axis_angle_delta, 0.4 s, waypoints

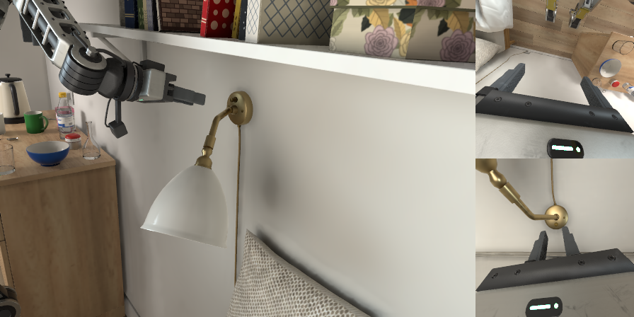R 475 -455 1226, 96 -2 -29, -4 98 -21, 30. L 276 -41 1309, 0 0 -100, 0 100 0, 110. Camera 107 -1063 1369, 59 73 -35, 79 -61 5

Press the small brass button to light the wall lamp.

right position: 2.1 0.8 0.4; rotation: 0.00 -0.86 -0.51 7.8; gripper: 0.0
left position: 0.0 0.0 0.0
